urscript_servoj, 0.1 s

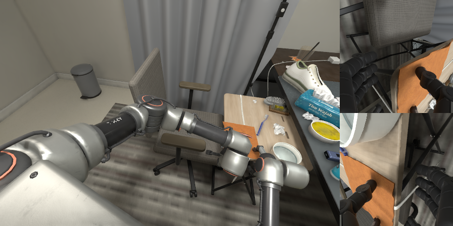R joints 11 -8 -11 97 3 -70 167, 638 -140 635, 59 26 -76, -70 -31 -64, 66, tips 0 -43 145, 23 40 146, 0 40 146, -23 40 146. L joints 67 6 -99 80 -153 76 96, 606 -13 636, 64 9 -76, 75 10 65, 64, tips 0 42 145, 23 -40 147, 0 -40 147, -23 -40 146. Torso joints 580. Base. Head 28 45. Camera 122 38 1313, 63 33 -71, 47 -88 0
servoj([0.1890, -0.1444, -0.1970, 1.6946, 0.0472, -1.2239, 2.9125]) # right
rq_move(122) # right
set_thumb([0.000, -0.043, 0.145]) # right
set_index([0.023, 0.040, 0.146]) # right
set_middle([0.000, 0.040, 0.146]) # right
set_ring([-0.023, 0.040, 0.146]) # right
servoj([1.1690, 0.1107, -1.7229, 1.3970, -2.6687, 1.3349, 1.6827]) # left
rq_move(125) # left
set_thumb([0.000, 0.042, 0.145]) # left
set_index([0.023, -0.040, 0.147]) # left
set_middle([0.000, -0.040, 0.147]) # left
set_ring([-0.023, -0.040, 0.146]) # left
set_torso([0.580])
set_base([0.000, 0.000, 0.0000])
set_head([0.4889, 0.7837])

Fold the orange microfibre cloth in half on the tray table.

servoj([0.1852, -0.1460, -0.1973, 1.7060, 0.0448, -1.2334, 2.9124]) # right
rq_move(140) # right
set_thumb([0.000, -0.038, 0.145]) # right
set_index([0.023, 0.035, 0.147]) # right
set_middle([0.000, 0.035, 0.147]) # right
set_ring([-0.023, 0.035, 0.147]) # right
servoj([1.1691, 0.1096, -1.7223, 1.4043, -2.6677, 1.3423, 1.6857]) # left
rq_move(142) # left
set_thumb([0.000, 0.037, 0.145]) # left
set_index([0.023, -0.035, 0.147]) # left
set_middle([0.000, -0.035, 0.147]) # left
set_ring([-0.023, -0.035, 0.146]) # left
set_base([0.000, 0.000, 0.0001])
set_head([0.4870, 0.7841])
